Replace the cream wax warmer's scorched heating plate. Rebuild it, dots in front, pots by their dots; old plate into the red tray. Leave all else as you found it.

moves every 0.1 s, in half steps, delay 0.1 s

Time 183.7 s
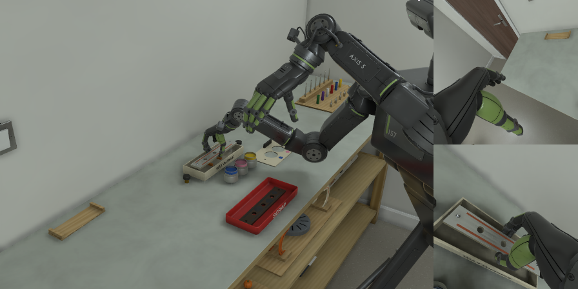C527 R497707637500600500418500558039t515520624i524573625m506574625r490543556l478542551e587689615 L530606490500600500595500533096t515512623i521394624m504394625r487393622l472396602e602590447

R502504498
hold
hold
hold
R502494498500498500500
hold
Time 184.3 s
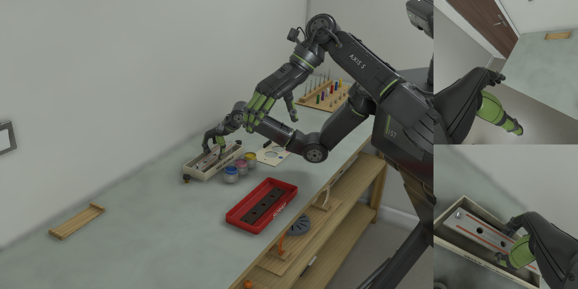C527 R496709637500600501418500558039t516519624i523573625m506574625r490543556l478542551e587689615 L530606490500600500595500533096t515512623i521394624m504394625r487393622l472396602e602590447

hold
hold
hold
R500496500
Rt500517497i500492499
hold
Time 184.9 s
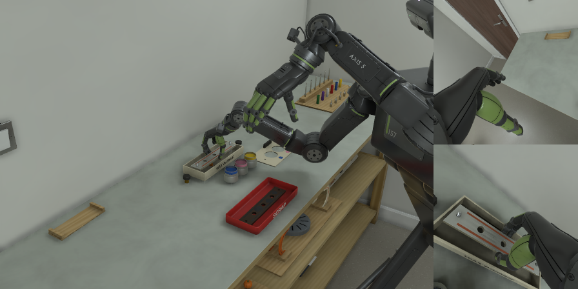C527 R496709637500600500418500557039t516519624i523573625m506574625r490543556l478542551e587689615 L530606490500600500595500533096t515512623i521394624m504394625r487393622l472396602e602590447

hold
R504500496504500506500
R506506496508500512500
R508508496510500512500
R506508496508500508500
hold
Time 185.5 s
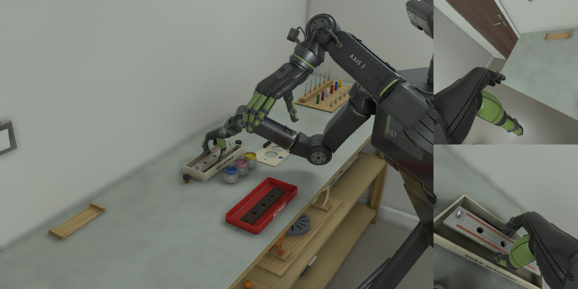C527 R497711637494600505418492557039t515519624i524573626m506574625r490543556l478542551e591691614 L530606490500600500595500533096t515512623i521394624m504394625r487393622l472396602e602590447

R504498498500500502500
hold
hold
R504496498t501513498i499493499m499494499
Rt500504500i500498500m500498500
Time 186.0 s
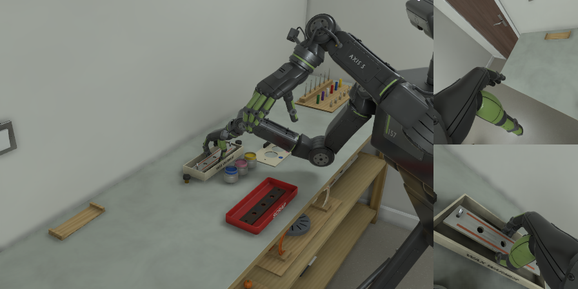C527 R497712636492599506419489557039t515520624i524574626m506574625r490543556l478542551e593692614 L530606490500600500595500533096t515512623i521394624m504394625r487393622l472396602e602590447

R502496498t500499500i500501500m500501500
Rt500497500i500503500m500503500
Rt500496500i500504500m500504500
Ri500504500m500502500
R502498500t500498500r500499502l500498502
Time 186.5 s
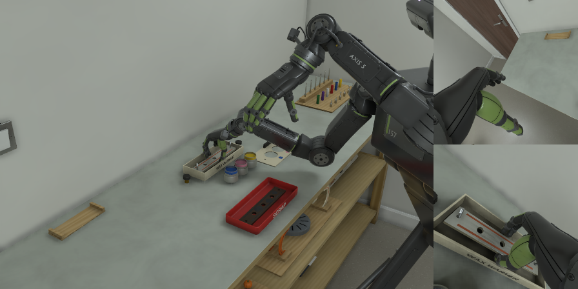C527 R497712636492599506419489557046t515517624i524578626m506578626r490543556l478542551e593692614 L530606490500600500595500533096t515512623i521394624m504394625r487393622l472396602e602590447

hold
hold
Rr500500502l501500501
R504494500t500498500
R504490498r500500501
R502486498t500493500i500505500m500505500r500499502l500500501
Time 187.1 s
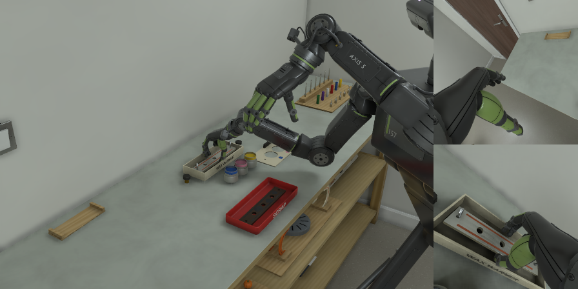C527 R497711636492599506419490557048t515516624i524579626m506578626r490542559l478540553e593692614 L530606490500600500595500533096t515512623i521394624m504394625r487393622l472396602e602590447

R502478498498500498500t500492500i500504500r500498503l500499502
R502472500496500494500t500492500m500505500r500499505l501498503
R502470500494500492500r500500504l501498503
R500470500492500492500t500499500r500501503
R500470500494500492500t500502500r500500502l500500502
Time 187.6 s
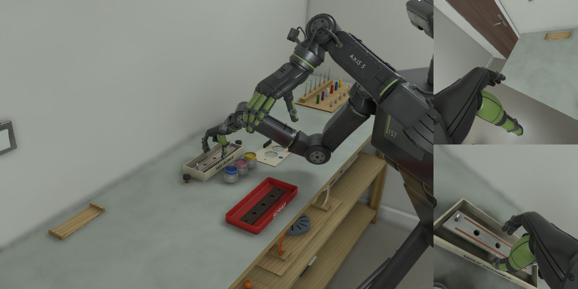C527 R497706636496600504418494557061t515507624i524583626m506583626r490540564l479538557e589690614 L530606490500600500595500533096t515512623i521394624m504394625r487393622l472396602e602590447

R502476500496500494500t500503500
R502486498
R502492500l500501501
R504496500500500500500
hold
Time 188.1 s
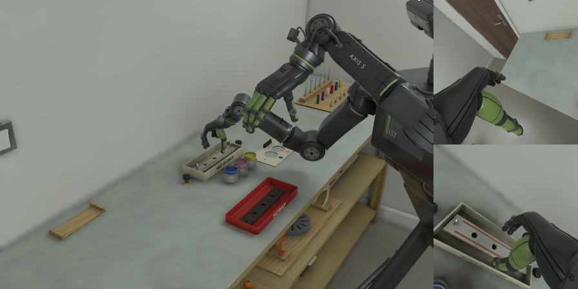C527 R497702636500600500418500557059t515510624i524583626m506583626r490540565l479538559e585687615 L530606490500600500595500533096t515512623i521394624m504394625r487393622l472396602e602590447

hold
hold
R504482498
R508468498
R524466497
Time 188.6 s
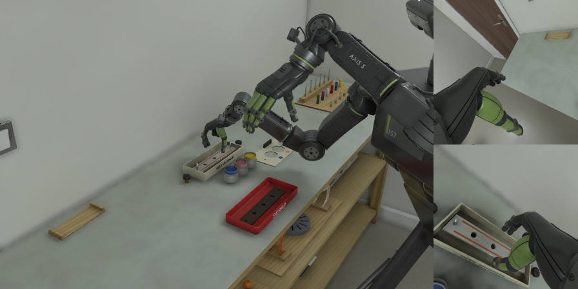C527 R497700636500600500418500557059t515510624i524583626m506583626r490540566l479539559e585687615 L530606490500600500595500533096t515512623i521394624m504394625r487393622l472396602e602590447

R542474493
R564484490
R580492488
R588498489
R588500489
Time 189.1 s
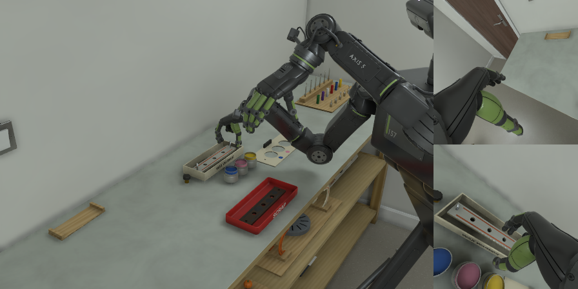C527 R512695635499600500418499558059t515510624i524583626m506583626r490540566l479539559e592691616 L530606490500600500595500533096t515512623i521394624m504394625r487393622l472396602e602590447

R578500488
R564504490
R546518493
R530530497
R516530498e532506499
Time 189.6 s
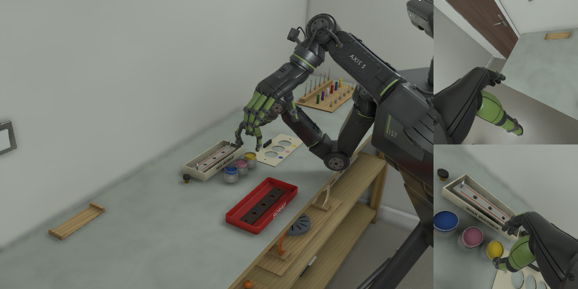C527 R529698633500600500418500558059t515510624i524583626m506583626r490540566l479539559e608697614 L530606490500600500595500533096t515512623i521394624m504394625r487393622l472396602e602590447

R506524498
R502514498
hold
hold
hold
R502508500
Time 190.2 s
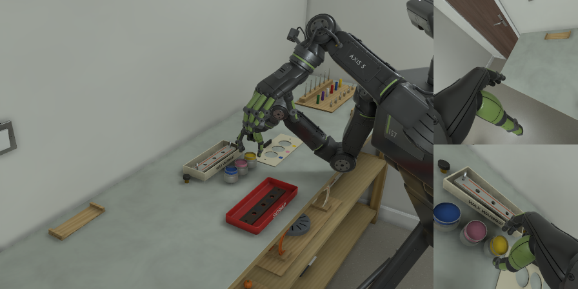C527 R530703632500600500418500558059t515510624i524583626m506583626r490540566l479539559e613698614 L530606490500600500595500533096t515512623i521394624m504394625r487393622l472396602e602590447

R502522502
R502530502
R502532500
R502526498
R504518498
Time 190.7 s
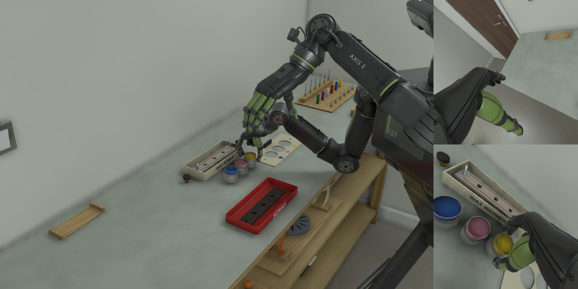C527 R530710633500600500418500558059t515510624i524583626m506583626r490540566l479539559e616699612 L530606490500600500595500533096t515512623i521394624m504394625r487393622l472396602e602590447

R502508500
hold
hold
Rt500505500i499497500m500495500
hold
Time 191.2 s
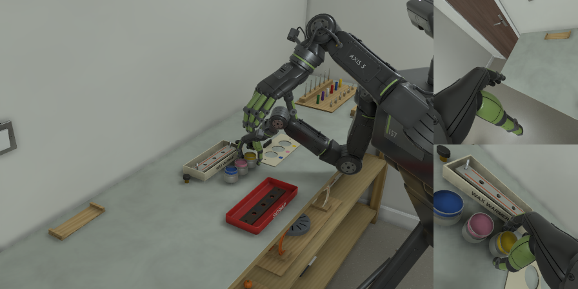C527 R530713633500600500418500558058t515510624i524583626m506583626r490540566l479539559e618699612 L530606490500600500595500533096t515512623i521394624m504394625r487393622l472396602e602590447

Ri500496500m500495500
R504498498t500504500i500495500m500494500
Rt500504500i500494500m500494500
Rt500499500i500494500m500499500
Rt500501499i500498499m500498499
